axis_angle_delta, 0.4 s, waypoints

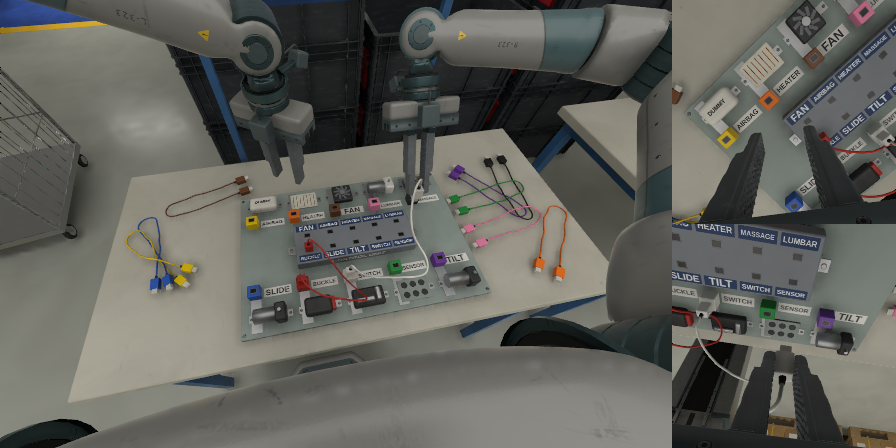R 453 -248 212, -52 1 -85, 0 -100 -1, 19. L 534 9 221, 3 -3 -100, -57 -82 1, 42. Base. Head -11 57. Camera 125 -15 644, 53 -10 -84, -19 -98 0

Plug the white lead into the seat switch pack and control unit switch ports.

right position: 0.0 0.0 0.0; gripper: 0.0
left position: 12.0 9.8 -2.6; rotation: -0.53 -0.56 -0.63 29.3; gripper: 4.5
base: 0.0 0.0 0.0
